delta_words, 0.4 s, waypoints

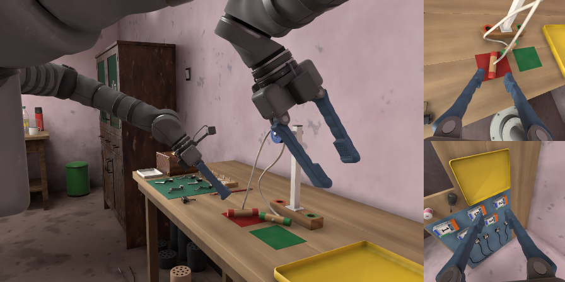R 189 111 495, 54 84 0, 77 -50 39, 50. L 30 280 920, 65 76 -7, 6 -14 -99, 47. Camera 358, 0 14 99, 100 0 0

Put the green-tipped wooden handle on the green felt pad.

R down 10 away 19 tipaway 1 ccw 2 tipleft 2 L left 16 up 16 away 2 ccw 1 tipleft 1
